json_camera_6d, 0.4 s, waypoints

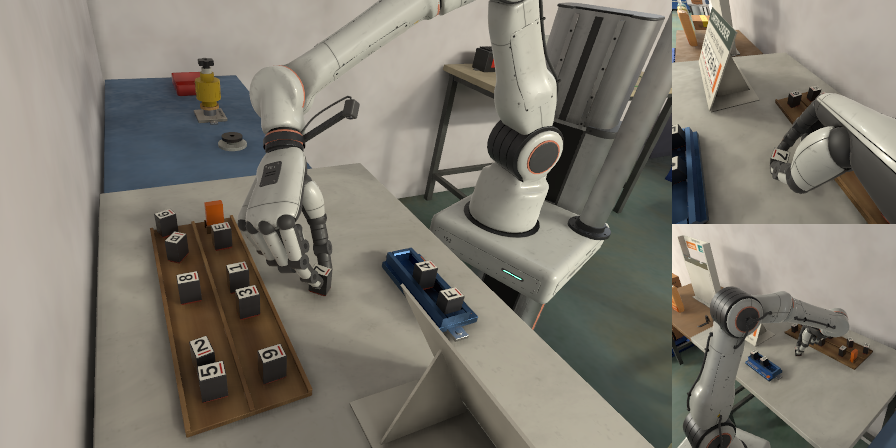R -27 73 683, 36 86 35, -38 48 -79, 5, tips 21 47 176, 22 84 177, 9 61 97, -14 57 87, -30 56 78. Base. Camera 1316, 7 -84 -54
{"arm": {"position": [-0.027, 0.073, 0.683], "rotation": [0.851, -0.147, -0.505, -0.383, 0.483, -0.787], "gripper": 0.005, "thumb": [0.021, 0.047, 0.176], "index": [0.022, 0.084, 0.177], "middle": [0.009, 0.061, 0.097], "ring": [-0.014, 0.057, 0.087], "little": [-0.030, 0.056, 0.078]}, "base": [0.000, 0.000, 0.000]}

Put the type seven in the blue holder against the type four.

{"arm": {"position": [-0.019, 0.050, 0.670], "rotation": [0.848, -0.138, -0.512, -0.392, 0.488, -0.780], "gripper": 0.000, "thumb": [0.024, 0.070, 0.168], "index": [0.026, 0.062, 0.169], "middle": [0.009, 0.062, 0.091], "ring": [-0.015, 0.059, 0.080], "little": [-0.030, 0.058, 0.073]}, "base": [0.000, 0.000, 0.000]}
